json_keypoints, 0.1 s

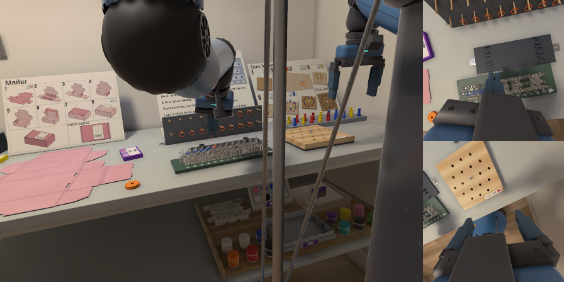R 436 -187 162, 14 0 -99, 0 -100 0, 94. L 443 199 88, 49 14 -86, -3 -98 -17, 1. Base. Camera -223 172 250, 96 4 -28, 2 -100 -8
{"right": {"points": [419.6, -186.8, 281.3, 436.1, -130.0, 162.4, 436.5, -244.0, 162.6]}, "left": {"points": [384.7, 182.0, 191.0, 443.0, 188.0, 85.8, 443.6, 209.1, 89.5]}, "base": [0.0, 0.0, 0.000]}

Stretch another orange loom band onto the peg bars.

{"right": {"points": [417.7, -186.6, 282.2, 434.4, -129.8, 163.3, 434.8, -243.8, 163.5]}, "left": {"points": [371.7, 182.3, 186.5, 440.3, 190.8, 87.6, 435.2, 215.7, 89.6]}}
